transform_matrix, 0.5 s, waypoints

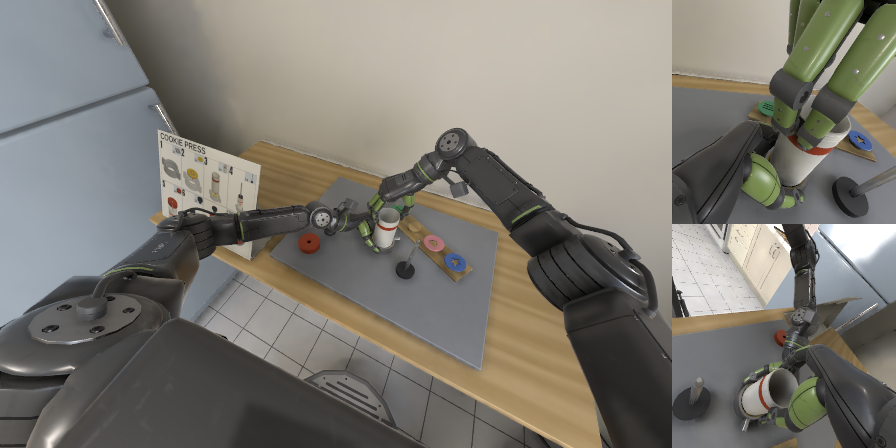R 528 60 144, 0 1 -100, -40 91 1, 52, tips 13 15 124, 24 81 126, 6 82 125, -10 43 56, -22 42 51. L 528 63 37, -13 -77 -62, -99 11 6, 67, tips 16 -6 125, 24 -85 125, 7 -91 125, -10 -42 56, -22 -42 51. Base. Camera 96 33 591, 60 25 -76, 39 -92 0
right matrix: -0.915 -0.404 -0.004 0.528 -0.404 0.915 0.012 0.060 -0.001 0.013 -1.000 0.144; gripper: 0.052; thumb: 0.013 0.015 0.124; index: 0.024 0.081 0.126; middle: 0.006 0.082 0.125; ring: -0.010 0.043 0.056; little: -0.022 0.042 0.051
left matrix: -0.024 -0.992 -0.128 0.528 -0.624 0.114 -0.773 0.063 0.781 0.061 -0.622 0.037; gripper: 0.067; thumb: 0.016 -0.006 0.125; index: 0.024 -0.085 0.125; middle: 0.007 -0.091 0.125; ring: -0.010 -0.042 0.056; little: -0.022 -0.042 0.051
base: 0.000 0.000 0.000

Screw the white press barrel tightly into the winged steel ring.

right matrix: -0.907 0.420 0.003 0.527 0.420 0.907 0.008 0.057 0.000 0.009 -1.000 0.142; gripper: 0.037; thumb: 0.016 0.034 0.121; index: 0.022 0.070 0.125; middle: 0.007 0.072 0.123; little: -0.021 0.041 0.051
left matrix: -0.013 -0.991 -0.135 0.529 -0.624 0.113 -0.773 0.064 0.781 0.074 -0.620 0.037; gripper: 0.053; thumb: 0.017 -0.040 0.120; index: 0.023 -0.067 0.123; middle: 0.006 -0.072 0.122; ring: -0.010 -0.043 0.056
base: 0.000 -0.001 -0.001
